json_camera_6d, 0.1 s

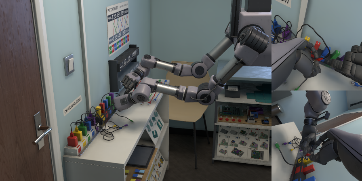R -61 14 1855, -60 79 -13, -6 -20 -98, 6, tips 21 28 125, 22 65 125, 5 34 76, -11 33 67, -26 33 61. L -90 73 1847, -11 26 96, 96 -21 16, 0, tips 16 -37 108, 22 -58 109, 5 -44 66, -12 -42 59, -27 -39 53. Base. Camera 785, -3 -94 -34
{"right": {"position": [-0.061, 0.014, 1.855], "rotation": [0.801, 0.575, -0.168, -0.060, -0.202, -0.977], "gripper": 0.006, "thumb": [0.021, 0.028, 0.125], "index": [0.022, 0.065, 0.125], "middle": [0.005, 0.034, 0.076], "ring": [-0.011, 0.033, 0.067], "little": [-0.026, 0.033, 0.061]}, "left": {"position": [-0.090, 0.073, 1.847], "rotation": [-0.240, -0.943, 0.231, 0.965, -0.206, 0.164], "gripper": 0.000, "thumb": [0.016, -0.037, 0.108], "index": [0.022, -0.058, 0.109], "middle": [0.005, -0.044, 0.066], "ring": [-0.012, -0.042, 0.059], "little": [-0.027, -0.039, 0.053]}, "base": [0.000, 0.000, 0.000]}

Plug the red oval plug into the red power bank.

{"right": {"position": [-0.061, 0.014, 1.855], "rotation": [0.801, 0.575, -0.168, -0.060, -0.203, -0.977], "gripper": 0.006, "thumb": [0.021, 0.028, 0.125], "index": [0.022, 0.065, 0.125], "middle": [0.005, 0.034, 0.076], "ring": [-0.010, 0.033, 0.067], "little": [-0.026, 0.033, 0.060]}, "left": {"position": [-0.090, 0.074, 1.846], "rotation": [-0.238, -0.944, 0.227, 0.966, -0.205, 0.158], "gripper": 0.000, "thumb": [0.016, -0.040, 0.107], "index": [0.022, -0.055, 0.108], "middle": [0.005, -0.044, 0.065], "ring": [-0.012, -0.042, 0.058], "little": [-0.027, -0.039, 0.053]}, "base": [0.000, 0.000, 0.000]}
